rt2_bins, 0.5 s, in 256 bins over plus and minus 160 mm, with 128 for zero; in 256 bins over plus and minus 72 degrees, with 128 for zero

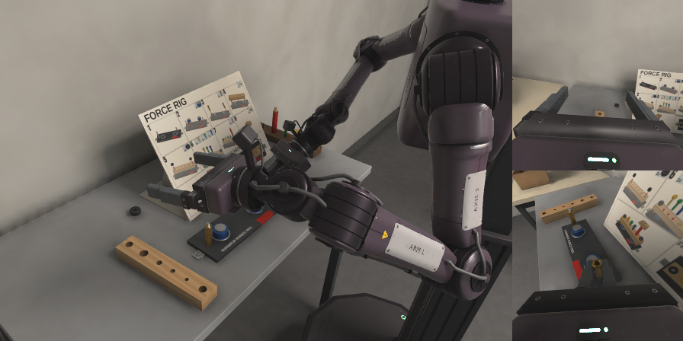R 427 52 79, 49 65 -58, 80 -60 0, 15. L 462 409 317, 98 -12 -18, -13 -99 -2, 110. Base. Camera 165 864 684, 28 -78 -55, -93 -37 5

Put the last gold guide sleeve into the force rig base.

0 128 128 118 128 128 128 255 128 128 128 128 128 128 0 128 128 128
